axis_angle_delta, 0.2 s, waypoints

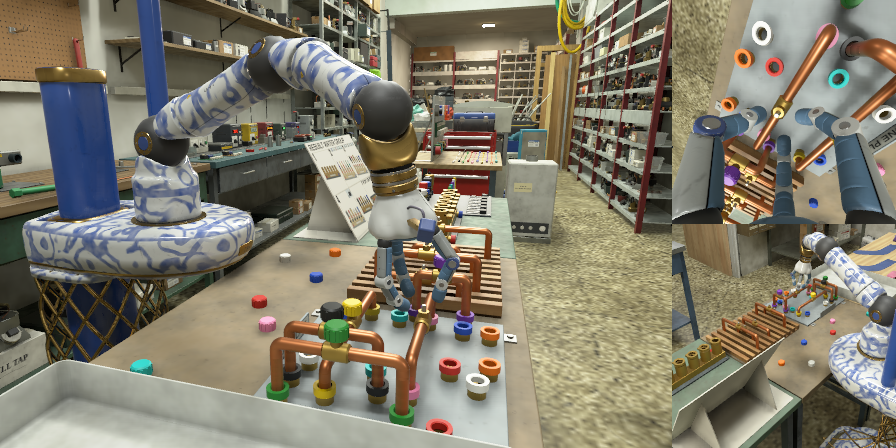R 646 -247 84, 18 8 -98, -98 1 -18, 36, tips 0 -31 146, 21 11 146, -20 12 146. Base. Camera 734 -857 338, -30 92 -24, 95 31 -1

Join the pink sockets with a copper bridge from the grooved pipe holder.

position: 0.5 0.0 0.6; rotation: -0.38 0.92 0.00 4.0; gripper: 3.3; thumb: 0.0 0.3 0.0; index: 0.0 0.0 -0.1; middle: 0.0 0.0 0.0
base: 0.0 0.0 0.0
